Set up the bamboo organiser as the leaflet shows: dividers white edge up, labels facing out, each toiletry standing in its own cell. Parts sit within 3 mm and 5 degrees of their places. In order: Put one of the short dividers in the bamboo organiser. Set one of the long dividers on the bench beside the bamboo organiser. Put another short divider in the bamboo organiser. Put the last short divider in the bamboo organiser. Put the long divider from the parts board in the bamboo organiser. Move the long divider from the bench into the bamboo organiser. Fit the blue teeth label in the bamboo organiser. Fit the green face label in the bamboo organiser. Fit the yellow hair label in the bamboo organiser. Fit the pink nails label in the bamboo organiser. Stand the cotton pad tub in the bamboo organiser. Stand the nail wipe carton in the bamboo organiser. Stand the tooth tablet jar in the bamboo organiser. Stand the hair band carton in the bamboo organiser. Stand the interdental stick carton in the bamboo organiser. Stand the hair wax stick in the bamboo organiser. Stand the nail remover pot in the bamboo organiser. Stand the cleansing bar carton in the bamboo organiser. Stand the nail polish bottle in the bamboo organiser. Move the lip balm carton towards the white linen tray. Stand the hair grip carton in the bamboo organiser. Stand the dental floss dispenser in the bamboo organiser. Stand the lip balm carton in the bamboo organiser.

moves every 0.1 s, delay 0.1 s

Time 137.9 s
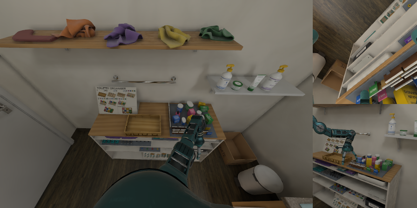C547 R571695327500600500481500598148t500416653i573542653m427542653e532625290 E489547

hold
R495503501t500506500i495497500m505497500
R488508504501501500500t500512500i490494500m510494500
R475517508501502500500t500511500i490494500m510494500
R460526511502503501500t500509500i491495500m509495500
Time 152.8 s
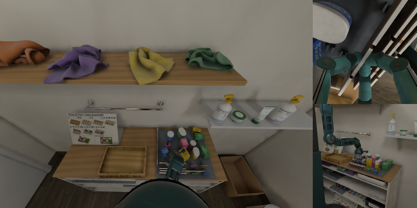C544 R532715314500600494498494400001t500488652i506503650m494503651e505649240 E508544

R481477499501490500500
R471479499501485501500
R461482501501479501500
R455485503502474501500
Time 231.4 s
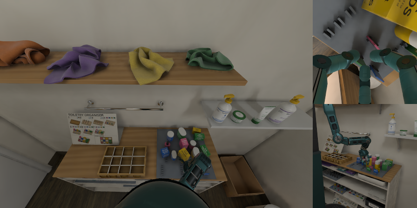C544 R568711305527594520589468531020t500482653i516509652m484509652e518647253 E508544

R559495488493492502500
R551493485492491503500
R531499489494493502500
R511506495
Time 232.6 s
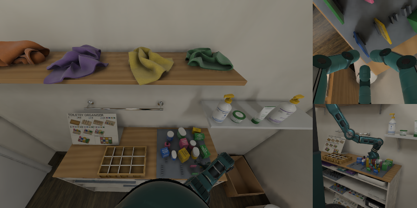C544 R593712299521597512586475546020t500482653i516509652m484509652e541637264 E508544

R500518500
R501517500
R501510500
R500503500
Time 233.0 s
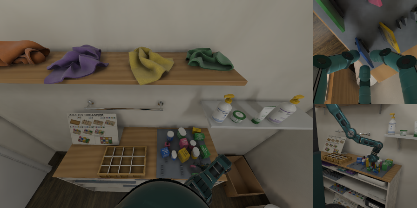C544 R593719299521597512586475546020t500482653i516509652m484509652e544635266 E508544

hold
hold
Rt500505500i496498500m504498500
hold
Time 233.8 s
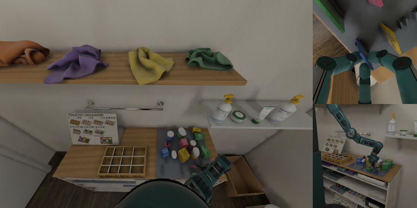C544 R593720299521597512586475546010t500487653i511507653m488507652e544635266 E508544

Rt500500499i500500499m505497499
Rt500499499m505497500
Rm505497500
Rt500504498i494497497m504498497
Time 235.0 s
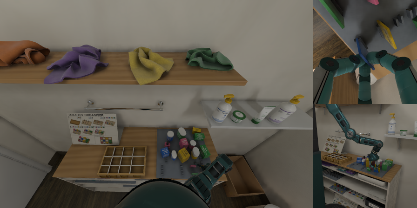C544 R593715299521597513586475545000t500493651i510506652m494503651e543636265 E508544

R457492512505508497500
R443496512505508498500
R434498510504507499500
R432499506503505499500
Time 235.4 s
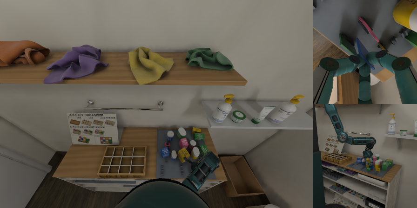C544 R573712304526595516589470533000t500493651i510506652m494503651e527644259 E508544

R433498502502503500500
R434497500
R434496499500500502500
R434495498500500503500
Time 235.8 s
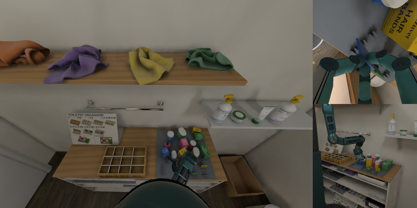C544 R548710305528595516590469529000t500493651i510506652m494503651e509649247 E508544

R434495498499499503500
R433494497498498504500
R434494496498497504500
R436494496498497504500
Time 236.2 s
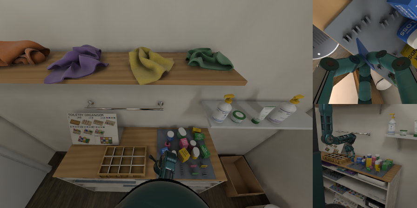C544 R515707303524596514591473531000t500493651i510506652m494503651e504649237 E508544

R436494496498497504500
R435495496498497504500
R434495496497497504500
R433496495497496505500
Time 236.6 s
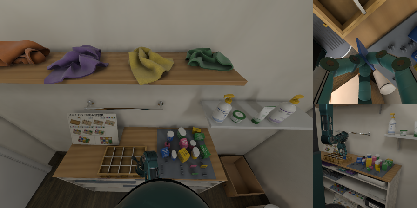C544 R487705301520597512590477536000t500493651i510506652m494503651e506649236 E508544

R433496495497496505500
R433497495497496504500
R433498495497496504500
R433499495497496505500
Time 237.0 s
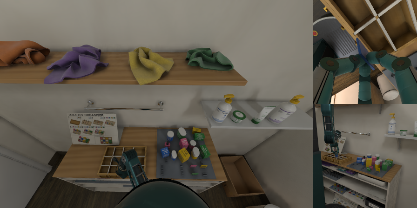C544 R461703299515598509589482542000t500493651i510506652m494503651e502649245 E508544

R434500495497496505500
R437503495497496505500
R450507496497497504500
R471511498
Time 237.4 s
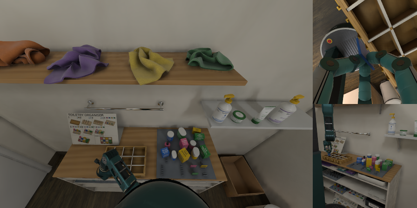C544 R430704296509599505587490548000t500493651i510506652m494503651e490646255 E508544

R488511500
hold
hold
R500500501500500501500
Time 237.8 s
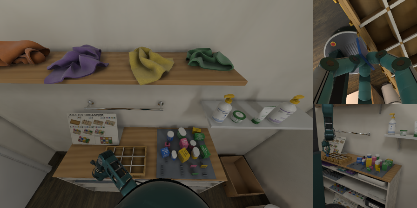C544 R425708296508600504587491549000t500493651i510506652m494503651e485645258 E508544

hold
hold
hold
R501505500502501500500
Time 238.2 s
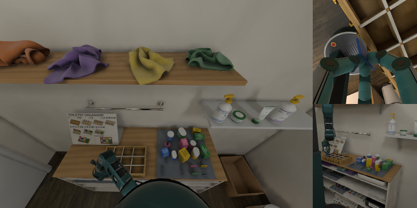C544 R425708296507600504587492549000t500493651i510506652m494503651e486645258 E508544

R501511500503501500500
R501511500502501500500
R500507501
R500504501
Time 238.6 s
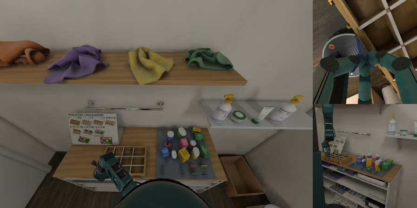C544 R425712296507600507588491547000t500493651i510506652m494503651e486645257 E508544

R500502502
R501501502
R502501501
R504501501
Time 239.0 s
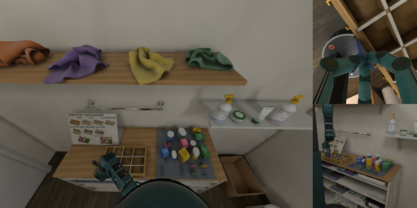C544 R426713297507600506588491547000t500493651i510506652m494503651e486645258 E508544

R504501501501500499500
R502503500501500498500
R499505500500500496500
R496507500500500492500
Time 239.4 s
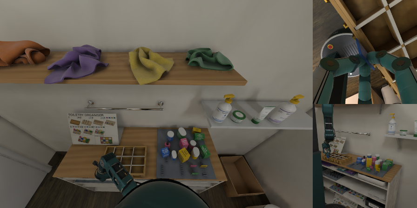C544 R426713297509599507588489547000t500493651i510506652m495503651e486645257 E508544

R495507500500500490500
R496506500500500492500
R498504500500500496500
R499503500
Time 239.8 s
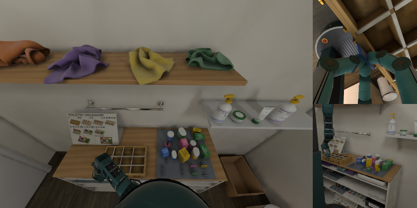C544 R425716296521598507586478547000t500493651i510506652m494503651e480643261 E508544

R500503500
hold
hold
Rt500500498i492495494m506497495
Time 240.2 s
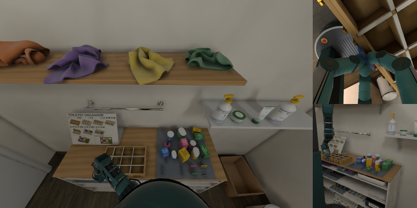C544 R425717296521598507586478547000t500493651i510506652m494503651e478642261 E508544

Rt500489502i506503500m494503500
Rt500490501
Rt500490501i506503500m494503500
Rt500490501i507504500m494503500
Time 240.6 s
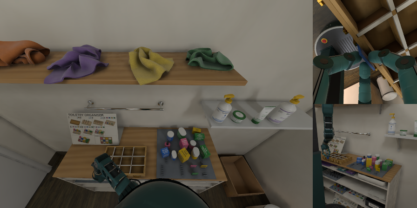C544 R425717296521598507586478547012t500484652i514508652m490506651e479642261 E508544

Rt500496501i503502500m492505501
Rt500499501i501500501m494503502
Rt500502500
hold
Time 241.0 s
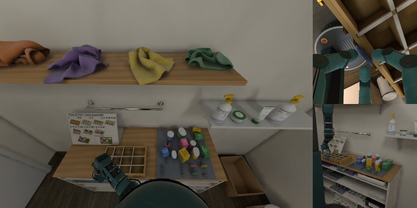C544 R425717296521598507586478547024t500479653i518510652m483510652e479642261 E508544

Rt500501500
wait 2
R500487500
R500477500
R500483500
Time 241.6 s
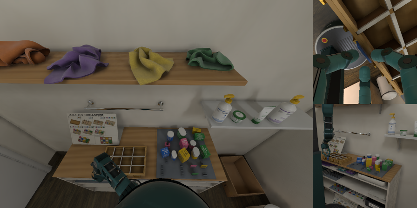C544 R425713296521598507586479547024t500480653i517510653m483510653e479642261 E508544

R501495499500500499500
hold
hold
R509500500501496500500m501500500
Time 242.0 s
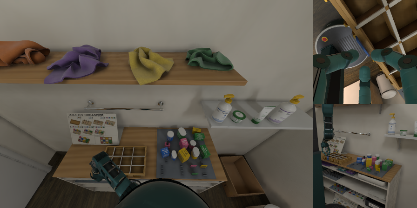C544 R425711296521597507585478547024t500480653i517510653m483510653e480643260 E508544

R520500500501490501500t500504499i495497498m505497498
R537501499502482502500t500501500i498499500m501499500
R552502498504476501500t500505498i494497497m506497497
R561503498505472500500t500499501i501501501m499501501
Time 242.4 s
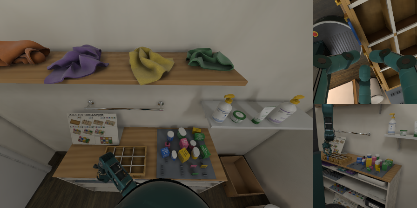C544 R437711296517598514575478562018t500482652i515509652m485509652e487645256 E508544

R563503499505470499500
R564504500505469497500t500498501
R563505500506469496500
R563505501505469495500
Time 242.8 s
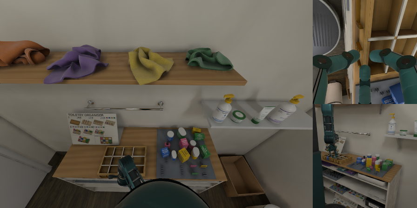C544 R460712296510596526545472585019t500482653i515509652m485509652e502649244 E508544

R563505501504469493500
R560505502503469491500
R557505503501469490500
R554503504499469489500
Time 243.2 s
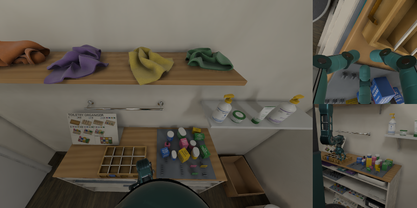C544 R490714297502594535494465594020t500482653i516509653m484509653e508648232 E508544

R553502504498469489500
R553499505497468489500
R554497505496467488500
R554496505495465488500
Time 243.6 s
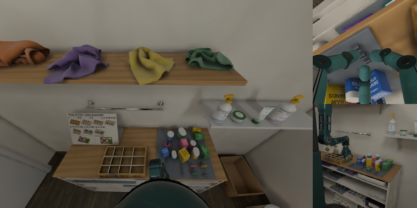C544 R513714298498595531447473580020t500482653i516509653m484509653e506648228 E508544

R555495505493464488500
R556493505492462489500
R555492505492461490500
R555492505492461491500
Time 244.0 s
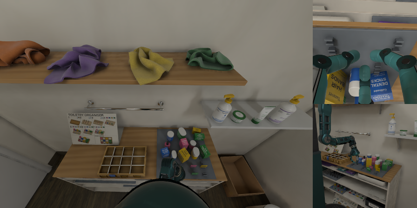C544 R537712299497598520409489540020t500482653i516509653m484509653e503648232 E508544

R553492505491462492500
R551492504491464494500
R549494504492465496500
R546496505492466497500
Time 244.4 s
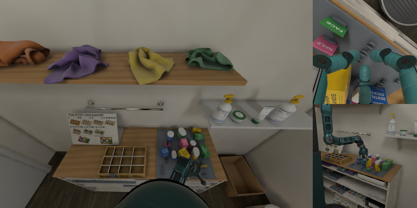C544 R559709300498600505401498486020t500482653i516509653m484509653e504649240 E508544

R541499504493470497500
R526506502496481498500
R511512501498492499500
R503509500
